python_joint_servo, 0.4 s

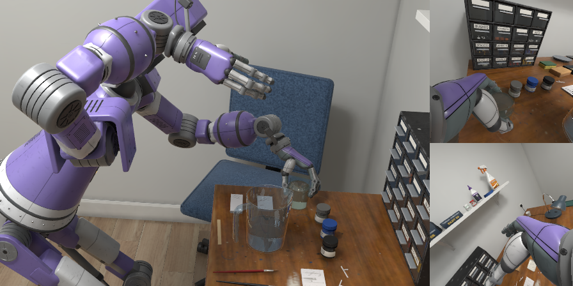R joints 39 128 51 132 -94 80 -21, 433 -194 533, 83 39 -39, 40 -91 -4, 96, tips 15 -12 123, 21 106 124, 4 106 125, -13 107 122. L joints 62 32 -22 95 57 -62 32, 600 123 50, -2 -61 -79, -100 4 0, 56, tips 16 -11 124, 21 -80 125, 3 -84 125, -13 -81 122. Torso joints 325. Camera 391 -1282 935, -3 88 -46, 100 5 4
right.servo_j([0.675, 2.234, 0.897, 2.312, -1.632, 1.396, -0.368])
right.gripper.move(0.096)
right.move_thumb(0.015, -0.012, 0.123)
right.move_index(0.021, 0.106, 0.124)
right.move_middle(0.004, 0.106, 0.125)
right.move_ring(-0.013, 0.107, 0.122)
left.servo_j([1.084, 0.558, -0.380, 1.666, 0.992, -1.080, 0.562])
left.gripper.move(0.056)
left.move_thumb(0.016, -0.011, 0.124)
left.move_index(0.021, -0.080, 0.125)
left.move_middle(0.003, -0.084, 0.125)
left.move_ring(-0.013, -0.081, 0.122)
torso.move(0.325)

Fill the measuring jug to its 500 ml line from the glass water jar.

left.servo_j([1.209, 0.575, -0.379, 1.693, 1.093, -1.213, 0.541])
left.gripper.move(0.041)
left.move_thumb(0.017, -0.052, 0.113)
left.move_index(0.020, -0.059, 0.121)
left.move_middle(0.004, -0.070, 0.122)
left.move_ring(-0.012, -0.076, 0.121)
